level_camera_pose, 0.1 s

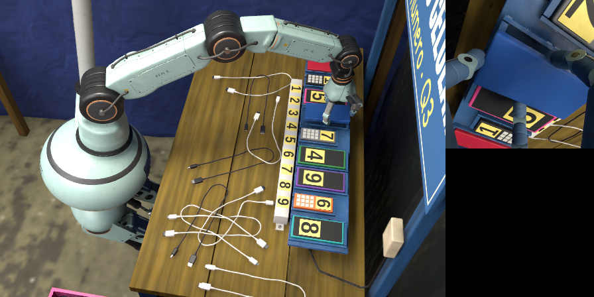R 343 1129 1037, 7 100 4, -99 6 16, 76, tips 0 -49 146, 39 23 146, -38 22 146. Base. Camera 1232, -1 78 62, 100 1 0
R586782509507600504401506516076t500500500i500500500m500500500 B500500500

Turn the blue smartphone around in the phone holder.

R585783509511599506402510516061t500526494i471482490m527484491
